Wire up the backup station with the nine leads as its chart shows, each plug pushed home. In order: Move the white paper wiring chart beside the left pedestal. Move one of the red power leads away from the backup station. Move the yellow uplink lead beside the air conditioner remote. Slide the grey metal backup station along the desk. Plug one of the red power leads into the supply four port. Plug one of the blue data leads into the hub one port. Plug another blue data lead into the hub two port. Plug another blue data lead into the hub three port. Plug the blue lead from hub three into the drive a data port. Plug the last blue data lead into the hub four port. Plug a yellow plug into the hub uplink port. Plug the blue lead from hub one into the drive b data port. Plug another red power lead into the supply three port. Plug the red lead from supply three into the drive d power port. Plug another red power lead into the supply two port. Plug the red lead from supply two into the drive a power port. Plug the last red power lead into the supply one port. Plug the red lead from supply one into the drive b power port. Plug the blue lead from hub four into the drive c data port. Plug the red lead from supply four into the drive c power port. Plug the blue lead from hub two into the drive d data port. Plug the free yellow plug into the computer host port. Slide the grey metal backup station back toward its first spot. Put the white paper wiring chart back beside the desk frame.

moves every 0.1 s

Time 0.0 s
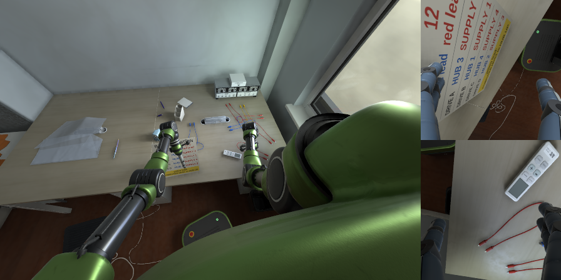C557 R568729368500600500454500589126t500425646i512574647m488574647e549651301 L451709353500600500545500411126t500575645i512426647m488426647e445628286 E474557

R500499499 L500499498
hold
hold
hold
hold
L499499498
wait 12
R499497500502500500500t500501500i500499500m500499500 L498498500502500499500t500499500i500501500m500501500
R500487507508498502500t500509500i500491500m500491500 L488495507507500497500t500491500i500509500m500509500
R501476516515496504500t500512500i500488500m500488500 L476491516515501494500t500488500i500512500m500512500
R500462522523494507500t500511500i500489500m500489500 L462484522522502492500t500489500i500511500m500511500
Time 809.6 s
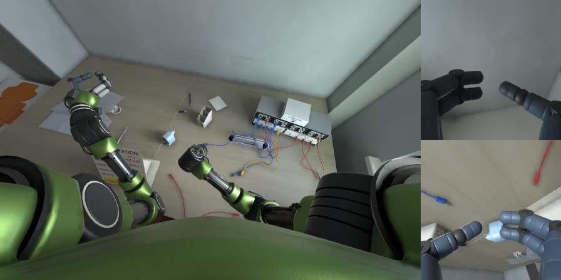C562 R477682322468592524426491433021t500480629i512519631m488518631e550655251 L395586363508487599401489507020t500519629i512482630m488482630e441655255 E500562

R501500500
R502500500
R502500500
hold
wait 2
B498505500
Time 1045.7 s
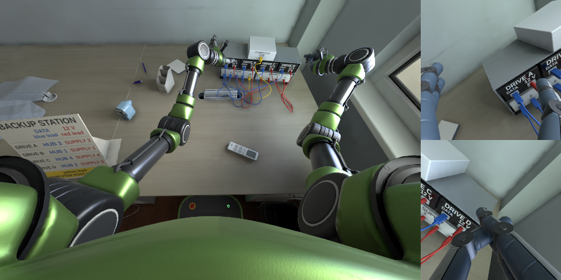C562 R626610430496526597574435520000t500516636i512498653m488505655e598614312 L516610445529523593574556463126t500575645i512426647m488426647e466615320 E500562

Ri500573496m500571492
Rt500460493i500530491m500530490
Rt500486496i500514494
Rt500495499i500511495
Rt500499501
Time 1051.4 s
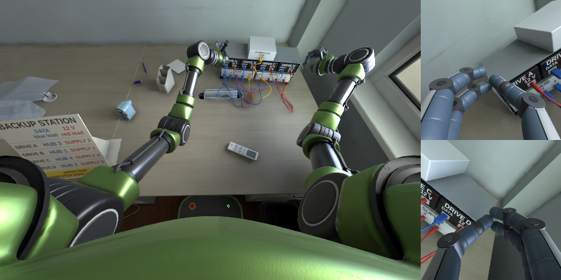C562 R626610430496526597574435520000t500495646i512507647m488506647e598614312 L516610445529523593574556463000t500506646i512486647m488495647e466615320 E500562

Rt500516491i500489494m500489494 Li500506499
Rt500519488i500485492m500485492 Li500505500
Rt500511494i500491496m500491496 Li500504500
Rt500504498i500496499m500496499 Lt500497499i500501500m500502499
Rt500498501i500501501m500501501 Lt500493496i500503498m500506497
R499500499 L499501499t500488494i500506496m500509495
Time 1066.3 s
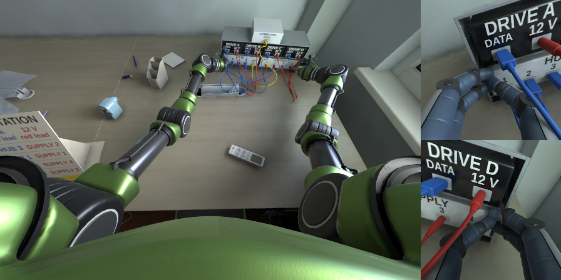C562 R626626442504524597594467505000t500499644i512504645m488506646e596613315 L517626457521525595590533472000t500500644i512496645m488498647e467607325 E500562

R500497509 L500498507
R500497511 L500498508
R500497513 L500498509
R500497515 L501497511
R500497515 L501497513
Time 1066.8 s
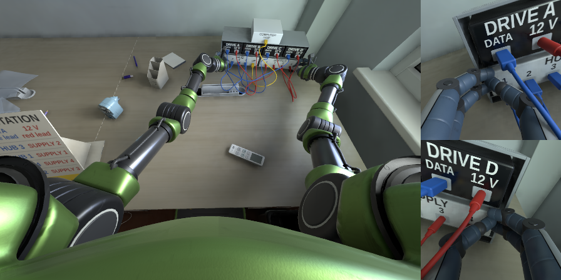C561 R626626445503524597594467505000t500499644i512504644m488506646e597610318 L518626459521525595590533471000t500500643i512497644m488498647e467604328 E500562

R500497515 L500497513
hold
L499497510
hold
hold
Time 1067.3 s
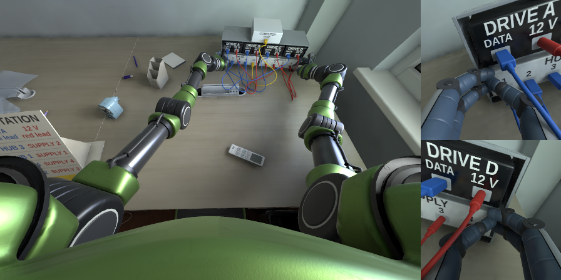C561 R626626446504524597594467505000t500499643i512503644m488506646e598607319 L518626460521525595590533471000t500500643i512497644m488498647e468599330 E500562

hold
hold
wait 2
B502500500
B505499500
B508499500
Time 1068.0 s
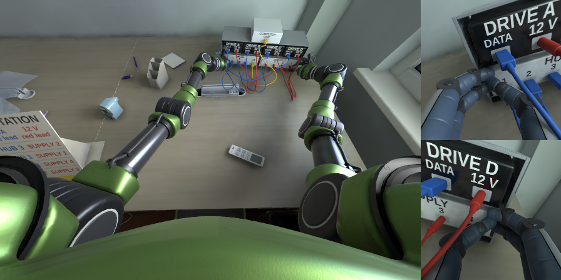C561 R626626446503524597594467505000t500499643i512503644m488506646e598608319 L518626460521525595590533471000t500500643i512497644m488498647e468599331 E500562

B510499500
R499497512500500499500 B512498500
B514498500
B515498501
B514498500
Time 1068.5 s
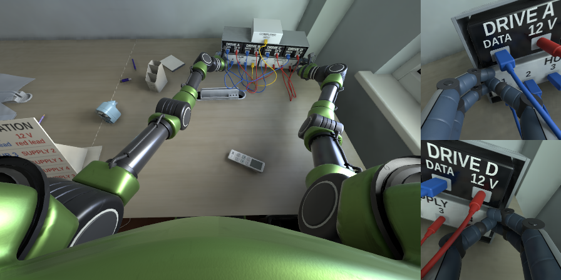C561 R626626446503524597594467505000t500500643i512503643m488505646e598608319 L518626460521525595590533471000t500500642i512497643m488498646e468600330 E500562

L497497510501499500500 B512498500
L498497509 B510499500
B507499500
B504499500
hold
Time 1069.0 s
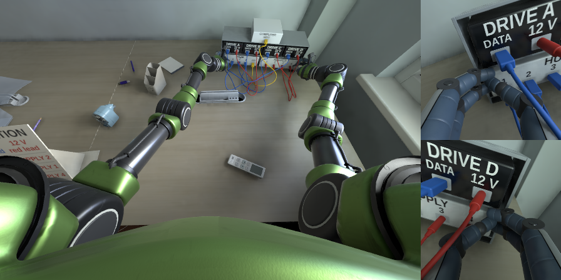C561 R626626446503524597594467505000t500500643i512503644m488505646e598608319 L518626460521524595590533471000t500500642i512497644m488498646e468600330 E500562

hold
hold
hold
hold
hold
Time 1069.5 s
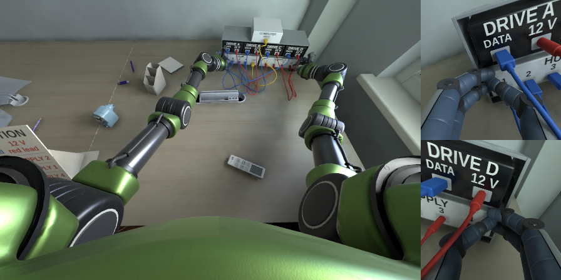C561 R626626446503524597594467505000t500500643i512503644m488506646e598607319 L518626461521524595590533472000t500500643i512497644m488498646e468599330 E500562

R499500501500500500500 L499501501500500500500
hold
hold
R499500501
hold
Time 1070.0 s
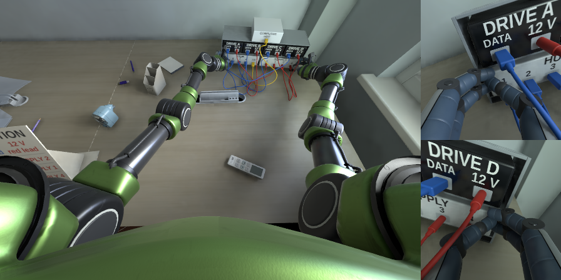C562 R626626445503524597594467505000t500500644i512504645m488506646e598608318 L518626460521524595590533471000t500500643i512497644m488498647e468600329 E500562

B502500500
B505499500
R499500503 B508499499
B510499500
B513499500
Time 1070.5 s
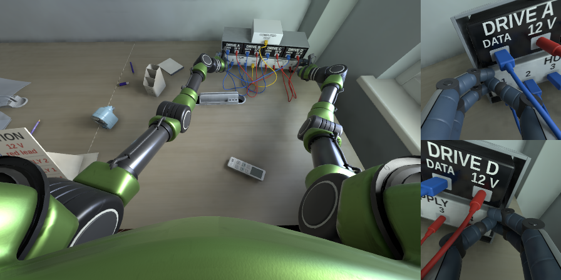C561 R626626445503524597594467506000t500499644i512503644m488506646e598609319 L518626459522524595590533471000t500499642i512497643m488498646e468603329 E500562

B515498500
R500504504499500500500 L500505504499500500500 B498500500
hold
hold
R499494499
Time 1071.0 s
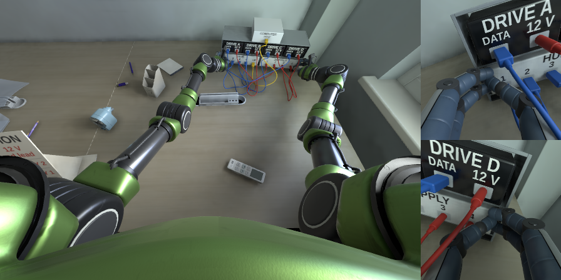C562 R626627444503525597594467506000t500500644i512505645m488506646e597610316 L518627458522525594590533471000t500500643i512495645m488498647e467603327 E500562

hold
Rt500501499i500499500m500497499
hold
Rt500500499i500499500
Rt500501499 Lt500503501i500499501m500500499
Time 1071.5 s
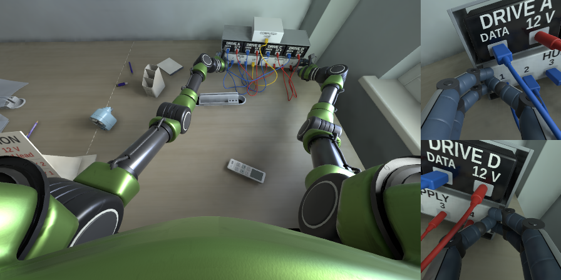C562 R626627443503525597594467506000t500498644i512504645m488505646e597610316 L518627458522525594590533471000t500500644i512495645m488498647e467603326 E500562

Rt500502498m500497498 Li500498501
Lt500498499i500502500m500505498
Rt500501499 Lt500497499i500502499m500506498
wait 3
R498495500t500501499 L498494499501499500500
R498492501501501500500t500498500i500503501m500501500 L496491500
R498492503 L497492502t500499500i500501500m500504498
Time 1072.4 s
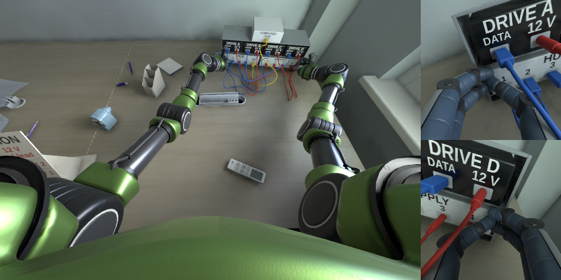C562 R626626444503525597594467506000t500498643i512504645m488505646e597610316 L518626458521524595590533472000t500500644i512495645m488498647e467604326 E500562

R498495504t500501501 L498495503t500497499i500502499m500505497
R499497505t500504499i500499500m500497499 L499497504
R499497507t500505499 L500497505
R499497509 L500497507
R499497510 L501497509
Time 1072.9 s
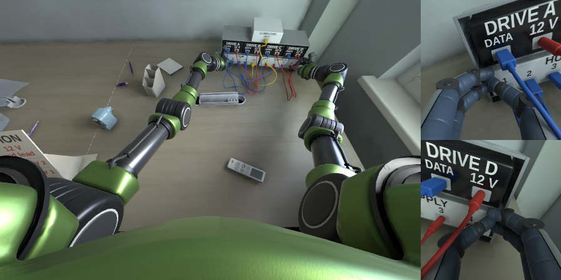C561 R627626446503525597594467505000t500498644i512503644m488505646e598608318 L518626460521525595590533471000t500499643i512496644m488498647e468600329 E500562

R499497513t500505499 L501497511
R500497514m500497499 L500497511
R500497515t500505499i500500501
R500497516 Le502473508
L497497506500499500500
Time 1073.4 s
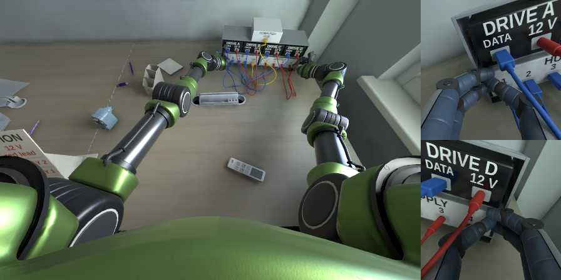C561 R627626448503524597594467505000t500499643i512502644m488506646e599603321 L518626463521524595590533471000t500499642i512497644m488498646e469587335 E500562

hold
L497497504
hold
Lm500506498
hold
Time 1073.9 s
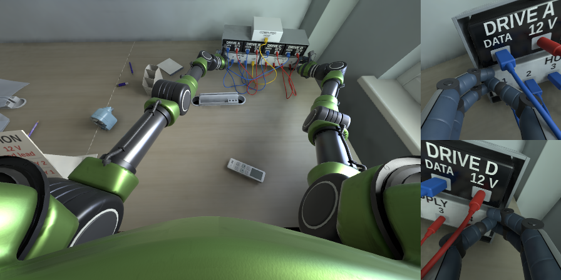C561 R627626449503524597594467505000t500500643i512503644m488506646e599601321 L518626463521524595590533472000t500499643i512497644m488498647e469585335 E500562

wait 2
B501500500
B504500500
B507499500
B510498500
B512498500
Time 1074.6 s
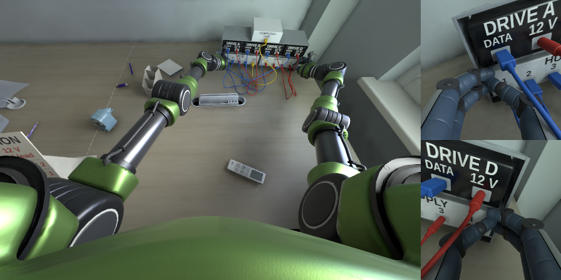C561 R627626449503525597594467505000t500500643i512502644m488506646e599602322 L518626463521524595590533471000t500499642i512497644m488498646e469586336 E500562

R500504503499500500500 L500504503499500500500 B499500500
Ri500500501
R499502499
hold
R498500499500500500500 L499500498500500500500
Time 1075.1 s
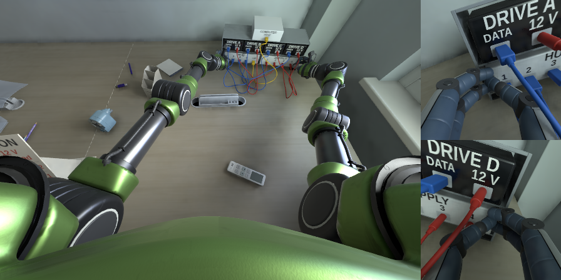C562 R627627448503525597594468505000t500499644i512504645m488506646e599602320 L518627462521525594590533471000t500499643i512495645m488498647e469585333 E500562

Rt500500499i500499500m500497499 Lt500504501i500498501m500500499
Ri500499500
Ri500499500
Rt500502498i500499499m500496498 Lt500500499i500501500m500502498
hold
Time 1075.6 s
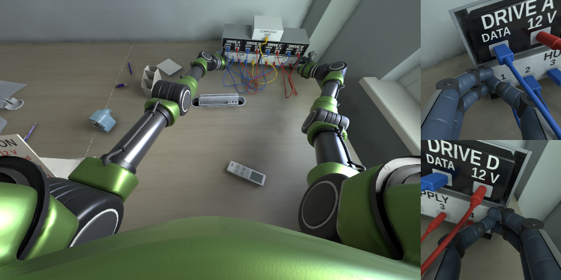C562 R627627447503525597594468505000t500498643i512504645m488505646e599603319 L518627462521525595590533471000t500500642i512495645m488498646e469585333 E500562

hold
Rt500502499m500497499
Lt500498500m500504499
Rt500501499m500498499
Li500501500
Rt500500499i500501500m500499499 Lm500505498
R500497495t500498501i500503501m500501500 L497497495t500498499e497525493
R502496491 L493497491t500497500i500502500e494547485
R504496487 L489497486m500505498e492554482
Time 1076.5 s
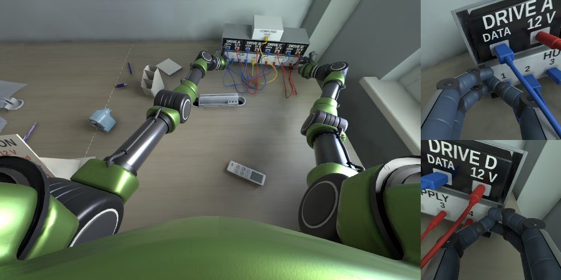C562 R628626446503525597594468506000t500497644i512505645m488506646e598604318 L517627461521525594590533471000t500500643i512495645m488498647e468593331 E500562

R509493482 L483493482t500497499
R513488476t500499500i500502501 L478487479
R514480470m500499500 L476479475i500503499
R511470467 L478469471t500506502i500498501m500498500
R506460466 L484460470
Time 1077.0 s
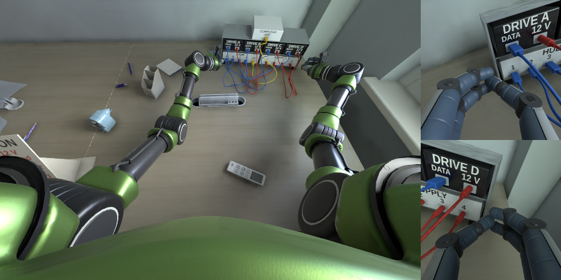C562 R633619434503525597594468505000t500496643i512507646m488505646e600613311 L509619450521525594590533471000t500501644i512495646m488497647e463615321 E500562

R500455469 L490455471
R498466478i500499500 L495464479t500504501
R497481489 L498480489i500498500
Rt500501500 Lt500503500
Li500499500m500499499
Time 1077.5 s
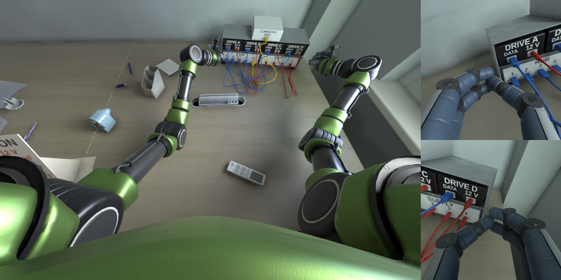C562 R633608428503525597594468505000t500496644i512506646m488505646e601617308 L507609444521525594590533471000t500501643i512495645m488497647e462620317 E500562

hold
R499498499
Ri500499500 Lt500503501
Lm500498501
R499498500 Lt500504501i500498501
Rt500501500
Ri500498499
Lm500497501
hold
Lt500504501
L499498499
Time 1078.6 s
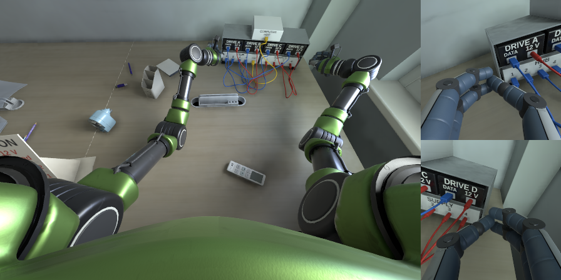C562 R633608428503525597594468505000t500496644i512506646m488505646e601616308 L507608444521525595590533471000t500503642i512494646m488497646e462620317 E500562

R499496499 L499496499
R499493499e500493501 L499493499i500500499e500493501
R499488499e500488501 L499489499t500498499i500503499m500501499e500489501
R499485499e500484501 L499485499t500496499m500503499e500484501
R499482499e500481501 L499482499i500503499m500504498e500481501
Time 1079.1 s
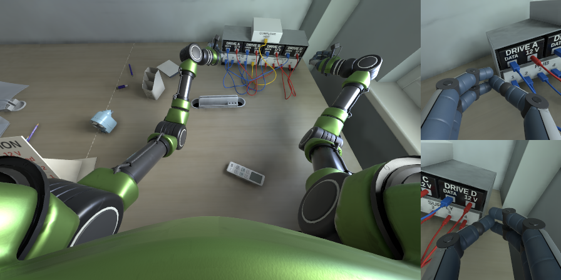C562 R633608428503525597594468505000t500496644i512506646m488505646e601616308 L507608444521525595590533471000t500505643i512494645m488495646e462619317 E500562

R499478499e500477501 L499479499t500498500m500502499e500478501
R499474499e500474501 L499475499t500500501i500501500m500501500e500475501
R499471499e501473502 L499471498e501473501
R499469499e501472502 L499469498e501472502
R499470499e501472502 L499470499t500499500i500501500e501472502
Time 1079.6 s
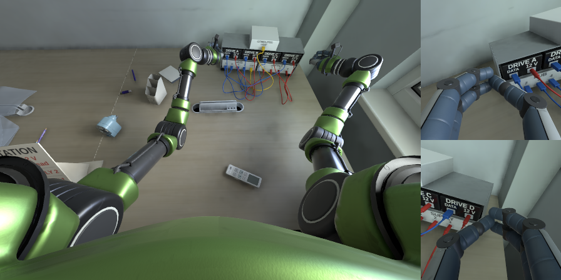C562 R633607428503525597594468505000t500496644i512506646m488505646e601616308 L507607444521525595590533471000t500505644i512495646m488495647e462619318 E500562

R499471499e501473501 L499472499e501473502
R499473499e500474501 L499474499e500474501
R499474499e500474501 L499475499t500498500m500502499e500474501
R499474498e500474501 L499475499e500474501
R499474498e500474501 L499474499e500474501
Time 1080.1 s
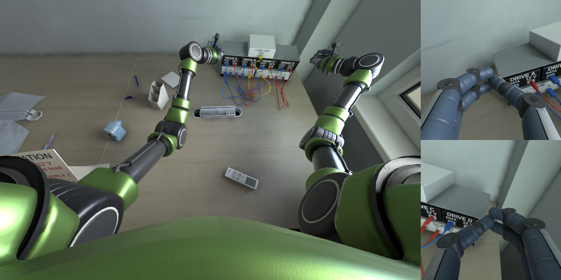C562 R633606428503525597594468505000t500496644i512506646m488505646e601615308 L507606444521525595590533471000t500504644i512494646m488495647e462618318 E500562

R499475498e500474501 L499475498e500474501
R499474499e500473501 L499474498e500474501
R499474499e500473501 L499475499m500503499e500474501
R499473499e500473502 L499474499e500473502
R499474499e500474501 L499474499e500473501
